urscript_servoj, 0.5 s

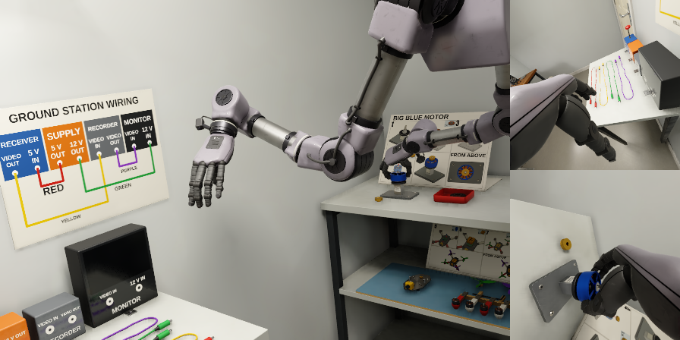R joints -5 27 84 6 -33 -22, 477 -524 82, 20 -55 -81, 94 34 0, 51, tips 15 13 124, 23 80 125, 5 79 125, -12 43 56, -28 41 51. L joints 24 1 89 -40 -115 93, 485 385 254, 9 3 -100, 33 -95 0, 96, tips 15 12 123, 26 -105 124, 5 -106 125, -16 -106 122, -40 -102 103. Torso joints 805. Base. Camera -362 1111 516, 68 -71 -19, -74 -67 -12
servoj([-0.0833, 0.4642, 1.4620, 0.0967, -0.5714, -0.3853]) # right
rq_move(120) # right
set_thumb([0.015, 0.013, 0.124]) # right
set_index([0.023, 0.080, 0.125]) # right
set_middle([0.005, 0.079, 0.125]) # right
set_ring([-0.012, 0.043, 0.056]) # right
set_little([-0.028, 0.041, 0.051]) # right
servoj([0.4173, 0.0130, 1.5563, -0.7051, -2.0101, 1.6308]) # left
rq_move(0) # left
set_thumb([0.015, 0.012, 0.123]) # left
set_index([0.026, -0.105, 0.124]) # left
set_middle([0.005, -0.106, 0.125]) # left
set_ring([-0.016, -0.106, 0.122]) # left
set_little([-0.040, -0.102, 0.103]) # left
set_torso([0.805])
set_base([0.000, 0.000, 0.0000])

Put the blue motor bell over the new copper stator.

servoj([-0.0764, 0.4543, 1.4383, 0.0897, -0.5499, -0.3906]) # right
rq_move(159) # right
set_thumb([0.017, 0.031, 0.121]) # right
set_index([0.023, 0.070, 0.124]) # right
set_middle([0.005, 0.069, 0.123]) # right
set_ring([-0.012, 0.042, 0.056]) # right
set_little([-0.028, 0.040, 0.051]) # right
set_base([0.000, 0.000, -0.0002])
